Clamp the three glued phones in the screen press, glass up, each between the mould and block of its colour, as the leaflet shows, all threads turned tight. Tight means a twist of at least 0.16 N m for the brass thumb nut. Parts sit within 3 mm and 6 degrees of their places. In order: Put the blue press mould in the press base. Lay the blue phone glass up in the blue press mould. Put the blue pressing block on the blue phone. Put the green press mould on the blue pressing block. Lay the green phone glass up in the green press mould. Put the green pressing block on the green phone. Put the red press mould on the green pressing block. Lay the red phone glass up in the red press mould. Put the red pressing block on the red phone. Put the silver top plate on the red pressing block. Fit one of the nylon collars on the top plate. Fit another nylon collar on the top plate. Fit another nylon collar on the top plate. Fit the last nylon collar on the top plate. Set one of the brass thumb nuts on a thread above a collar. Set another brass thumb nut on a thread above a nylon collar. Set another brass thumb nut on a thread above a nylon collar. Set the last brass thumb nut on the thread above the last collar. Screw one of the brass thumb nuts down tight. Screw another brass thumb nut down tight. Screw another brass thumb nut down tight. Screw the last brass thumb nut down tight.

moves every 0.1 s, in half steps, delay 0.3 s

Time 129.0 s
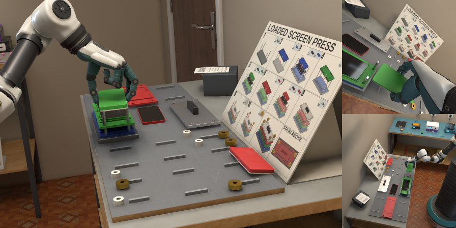C518 R459577525500600500599500517056t515511624i524582625m506583625r490542556l478542551e397571461

R480496604
R481500602503496499500
R481506602503494499500
R482526581
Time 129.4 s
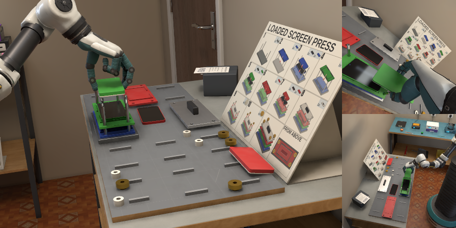C518 R455577548499600499598501521056t515511624i524582625m506583625r490542556l478542551e389566484

R488552547
R494562515
R497548501
R499526497
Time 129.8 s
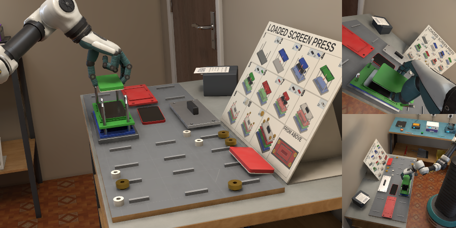C518 R451581567499600500597501524056t515511624i524582625m506583625r490542556l478542551e384558498

hold
hold
hold
R496494499500498500500
